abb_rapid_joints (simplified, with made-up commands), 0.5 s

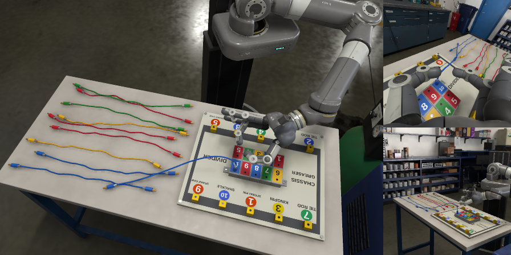R joints -77 97 -75 124 25 39 148, 506 -160 144, 14 -94 -31, -97 -20 16, 23, tips 0 -25 158, 30 124 158, 0 22 160, -30 125 157. Torso joints 810. Base. Camera 910 -408 919, -55 12 -83, 22 97 0
MoveAbsJ [-77.3,97.3,-74.8,123.8,25.1,38.7,147.6], v10, fine, tool0;
g_MoveTo 22.9;
Set_thumb [0.0,-24.7,157.8];
Set_index [30.3,124.1,157.6];
Set_middle [0.0,21.6,160.3];
Set_ring [-30.3,125.0,156.7];
Set_torso [810.2];
Set_base [0.0,0.0,0.0];

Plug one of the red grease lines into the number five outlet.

MoveAbsJ [-58.6,80.3,-86.0,122.3,30.2,53.8,122.5], v200, fine, tool0;
g_MoveTo 22.1;
Set_thumb [0.0,-24.6,157.9];
Set_index [30.3,125.0,157.0];
Set_middle [0.0,21.4,160.5];
Set_ring [-30.3,124.9,156.6];
